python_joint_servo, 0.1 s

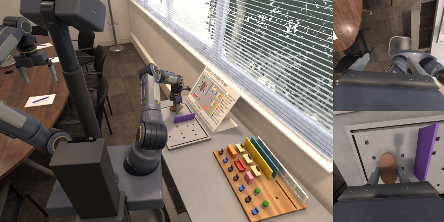R joints -7 70 -56 63 39 59 39, 590 -366 70, 0 0 -100, -97 -24 0, 48. L joints -35 -13 -11 90 -22 110 17, 278 271 513, 0 0 -100, 0 -100 0, 110. Torso joints 544. Base. Camera -568 -225 958, 79 -5 -62, -8 -100 -2
right.servo_j([-0.123, 1.227, -0.986, 1.098, 0.677, 1.025, 0.680])
right.gripper.move(0.048)
left.servo_j([-0.605, -0.235, -0.200, 1.567, -0.393, 1.926, 0.297])
left.gripper.move(0.110)
torso.move(0.544)
base.move(0.000, 0.000, 0.000)

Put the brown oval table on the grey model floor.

right.servo_j([-0.116, 1.233, -0.979, 1.098, 0.680, 1.013, 0.675])
right.gripper.move(0.038)
